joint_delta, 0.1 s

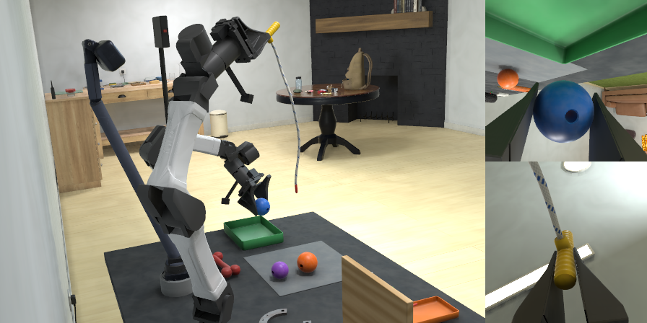R joints 49 -21 54 24 105 -12, 249 -165 679, 73 44 53, -50 87 -4, 17. L joints -17 -26 136 45 49 -59, 307 289 100, 51 -53 -67, 76 64 7, 59. Camera -27 -1391 704, 16 96 -24, 98 -18 -6

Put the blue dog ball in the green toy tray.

R500500500500500500490 L391574493596456338490
